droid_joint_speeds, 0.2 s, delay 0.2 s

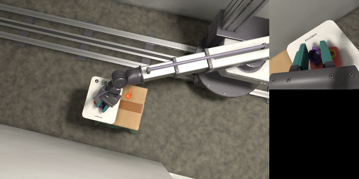R joints 65 125 125 39 -53 126, 454 -651 483, 71 -33 -62, -42 -91 0, 28. Torso joints 127. Base. Camera 524 -472 1665, -16 -4 -99, -22 97 0

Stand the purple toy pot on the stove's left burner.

[-0.01, 0.000, 0.000, -0.03, 0.00, 0.01, 0.54, 0.000, 0.000, 0.000, 0.00]
